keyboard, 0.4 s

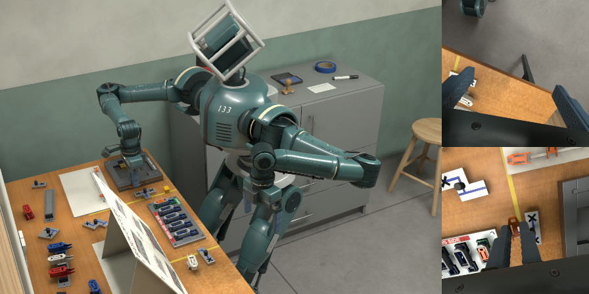R -330 1057 1587, -1 100 -1, -44 0 90, 14. L 94 965 1248, 0 100 0, 62 0 -78, 110. Base. Camera 1942, -1 50 86, 100 2 0

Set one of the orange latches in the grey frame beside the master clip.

R> d82 f6 s62 x2
